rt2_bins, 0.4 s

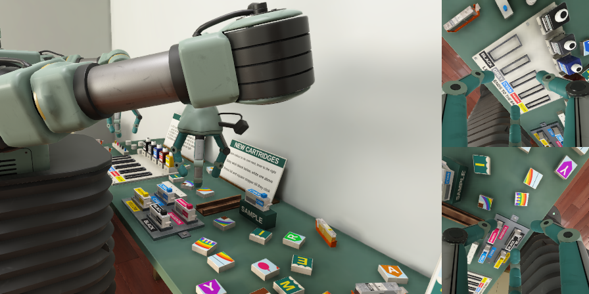R 371 -203 159, 0 1 -100, -100 4 0, 59, tips 0 -41 147, 31 18 147, -32 18 147. L 395 382 130, 0 0 -100, 100 -2 0, 74, tips 0 45 147, 39 -23 147, -39 -23 146. Base. Camera 42 -746 390, 56 79 -26, 82 -56 5

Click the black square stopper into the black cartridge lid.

0 128 128 128 128 128 128 120 128 127 128 128 128 128 128 128 128 128 128 128 128 128 128 121 128 128 128 128 128 128 128 128 128 128 128 128
